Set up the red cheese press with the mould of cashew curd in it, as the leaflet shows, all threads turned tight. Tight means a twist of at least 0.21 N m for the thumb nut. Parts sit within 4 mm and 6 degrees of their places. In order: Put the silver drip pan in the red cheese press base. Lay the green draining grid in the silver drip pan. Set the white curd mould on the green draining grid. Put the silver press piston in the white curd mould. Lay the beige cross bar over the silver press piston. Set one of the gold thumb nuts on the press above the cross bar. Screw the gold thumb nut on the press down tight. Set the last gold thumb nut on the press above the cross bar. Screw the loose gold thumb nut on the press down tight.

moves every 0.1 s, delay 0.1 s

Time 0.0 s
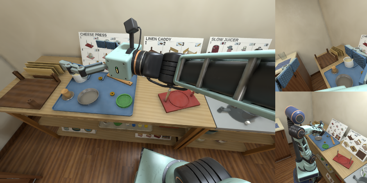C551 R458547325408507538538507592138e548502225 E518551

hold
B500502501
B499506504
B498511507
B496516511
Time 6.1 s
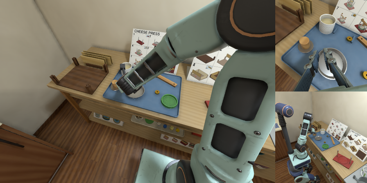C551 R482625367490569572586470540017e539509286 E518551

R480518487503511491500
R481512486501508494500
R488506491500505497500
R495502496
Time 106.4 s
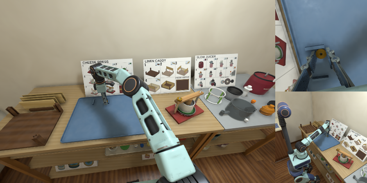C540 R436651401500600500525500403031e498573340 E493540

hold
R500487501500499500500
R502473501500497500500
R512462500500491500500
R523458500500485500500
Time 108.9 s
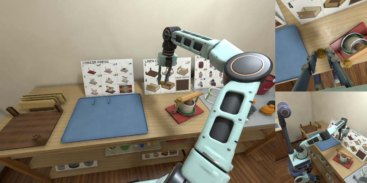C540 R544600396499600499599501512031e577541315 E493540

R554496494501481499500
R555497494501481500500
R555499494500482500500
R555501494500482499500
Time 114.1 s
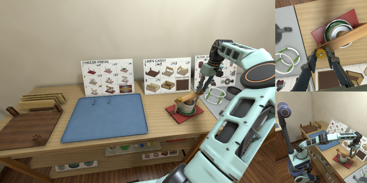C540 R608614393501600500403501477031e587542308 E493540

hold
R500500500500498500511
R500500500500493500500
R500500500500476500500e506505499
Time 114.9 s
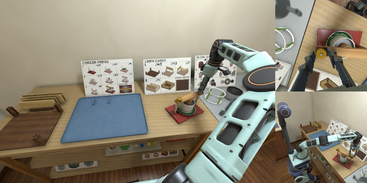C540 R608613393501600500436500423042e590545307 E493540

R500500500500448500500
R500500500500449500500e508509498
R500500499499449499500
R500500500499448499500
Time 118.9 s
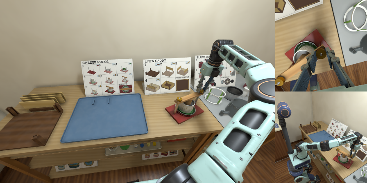C540 R608614393501600500600499498031e598555307 E493540

R500499500500554499500
R500499500500555500500
R500499500500555500500e496494500
R500499500500555500500
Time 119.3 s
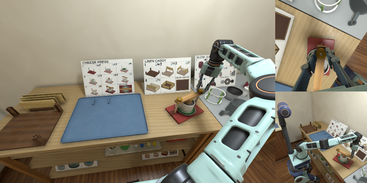C540 R608614393501600500566499425031e595551306 E493540

R500499500501555500500
R500499500501555500500
R500499500501555500500
R500499500501555500500
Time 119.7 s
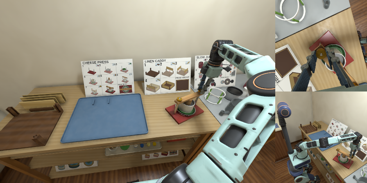C540 R608614392501600500488500401031e593548306 E493540

R500499500501555500500
R500499500501554499500e495495501
R500499500501554499500
R500499500501555500500
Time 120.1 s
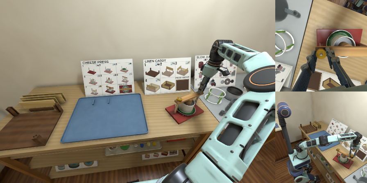C540 R608614392502600500419501442031e590545307 E493540

R500499500501552500500
R500499501500532499500
hold
hold
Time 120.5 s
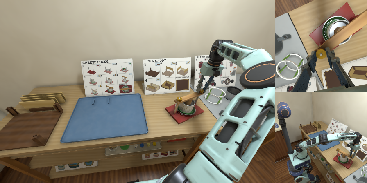C540 R608614392501600499400501498031e587543308 E493540

R500499500501500500500
hold
hold
hold
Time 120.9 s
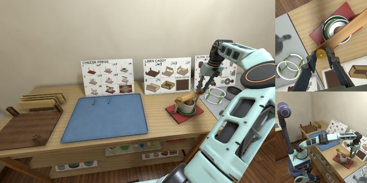C540 R608614392501600500400501498031e587542307 E493540

hold
R500498501
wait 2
R500498501500498499511
R500498501500493499500
R500498500500475500500
R500501499499457500500
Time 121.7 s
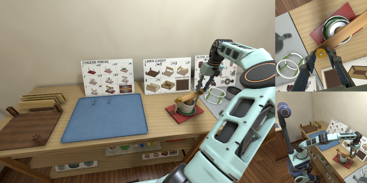C540 R608613393502600500400502493042e587542308 E493540

R501501499499448500500
R500501500499446500500
R500500500499447500500
R500500500500447500500
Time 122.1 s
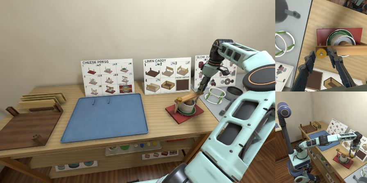C540 R609613393502600500430501428042e590545307 E493540

R500500500500447500500e510509497
R500501499499446500500
R500501500499446500500
R500500500500447500500
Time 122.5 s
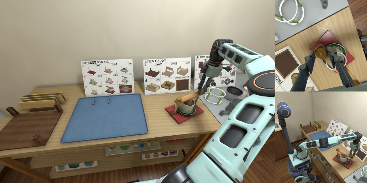C540 R608614393502600500505500400042e593549307 E493540

R500500500500447500500
R500500500499447500500
R500500500499447500500
R499500500500446500500
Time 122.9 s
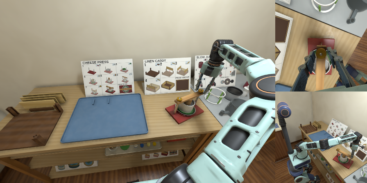C540 R609613393502600500576499435042e596552306 E493540

R500500500500447500500
R500500500500447500500e506510500
R500501500499447500500
R501500500499447500500
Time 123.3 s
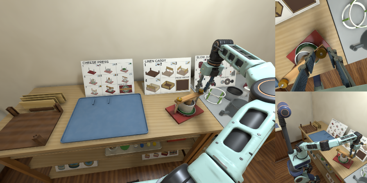C540 R608613393501600500599499511042e598555306 E493540

R499500500500446500500
R500500500500447500500
R500500500500447500500
R500500500500446500500
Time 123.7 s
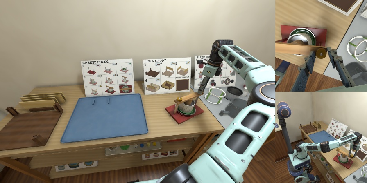C540 R608613393502600500561499579042e599558307 E493540

R500500499499446500500
R500500500499446500500
R499501501500447500500e503509502
R500501500500446500500
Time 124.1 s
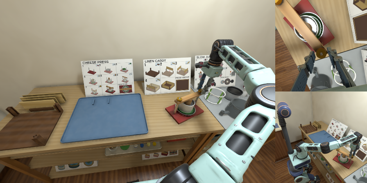C540 R608613393501600500483500599042e600560307 E493540

R501500500500446500500
R500499500500449499482
R499500500499464499500
R500500500499483500500
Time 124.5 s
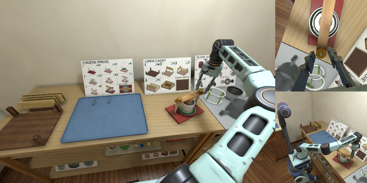C540 R608613393502600500418501557040e601563307 E493540

R500500500500515500500
R500500500500542500500
R500500500500553500500
R500500500501554500490e501498498
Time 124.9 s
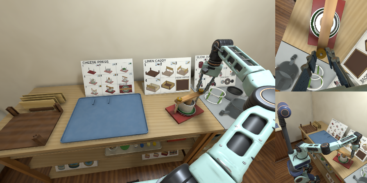C540 R608613393502600500428502569031e601562308 E493540

R500500500501555500500
R500500500501555500500
R500500500501555500500
R500500500501555500500
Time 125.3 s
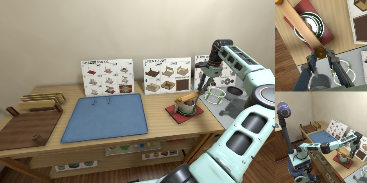C540 R608613393502600500502500600031e600560307 E493540

R500500500501555500500
R500500500501554500500
R500500500500554500500
R500500500500555499500
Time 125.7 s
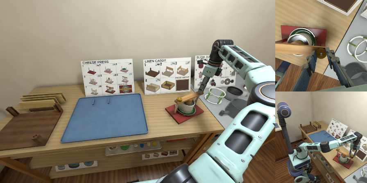C540 R608614393501600500576499565031e599557307 E493540

R500500500500555499500e497495499
R500500500501555500500
R500500500501555500500
R500500500500554500500
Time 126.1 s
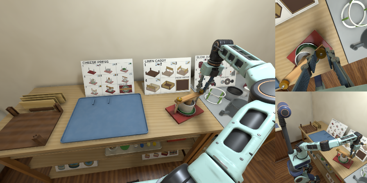C540 R608614393501600500599499487031e597555306 E493540

R500500500500554500500
R500500500500555500500
R500500500500555500500
R500500500501554500500
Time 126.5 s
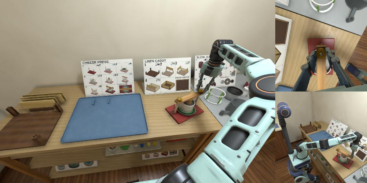C540 R609614393501600500557499418031e595551307 E493540

R500500500501555500500e496493499
R500500500501555500500
R500500500501555500500
R500500500501555500500
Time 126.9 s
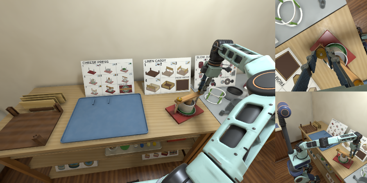C540 R608614393501600500478500402031e593548307 E493540

R500499501500555500500
R500499501500555499500
R500499501501555499500e494494501
R500499501501550500500
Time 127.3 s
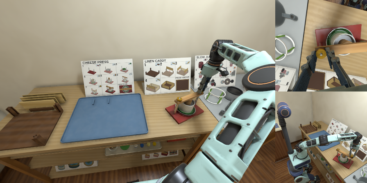C540 R608614393501600499413501452031e589544308 E493540

R500499501501531500500
R500499501500511500500
hold
hold
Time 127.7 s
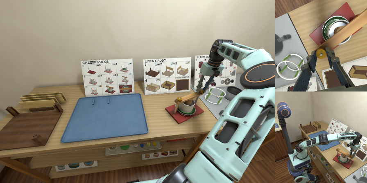C540 R608614393501600499400501498031e587543308 E493540

R500499501501498500511
R500499501501493500500
R500500499500475500500
R500501499499456500500
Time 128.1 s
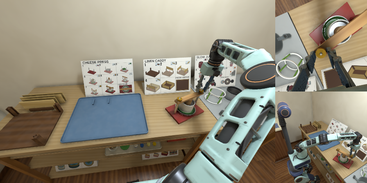C540 R608613393501600500400501494042e588543308 E493540

R500501500499448500500
R500500500500446500500
R500500500500446500500
R500500500500447499500
